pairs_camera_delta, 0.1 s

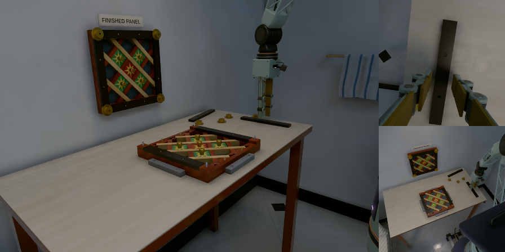R 346 -65 1229, 3 96 29, -65 24 -72, 43. Base. Camera 359, -3 -96 -29

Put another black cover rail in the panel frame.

position x=+1 y=+20 z=+5 rotation rx=+0.2 ry=+0.0 rz=+0.1 grip=+1 | base forward=+0 left=+0 turn_left=+0.0
